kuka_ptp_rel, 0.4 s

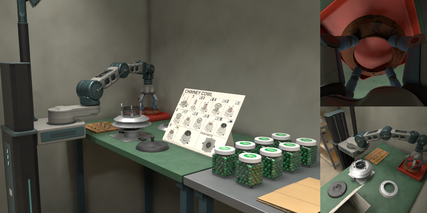R joints 5 -21 60 38 0 82 93, 737 137 88, 0 0 -100, 23 -97 0, 93, tips 0 -56 157, 55 0 157, 0 56 157, -56 0 157. Torso joints 582. Base. Camera -610 -1707 437, 61 78 -15, 78 -62 -1

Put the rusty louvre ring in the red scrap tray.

PTP_REL {A1 -0.12, A2 -0.40, A3 0.81, A4 -0.48, A5 0.02, A6 -0.32, A7 0.50}
GRIP(77.6)
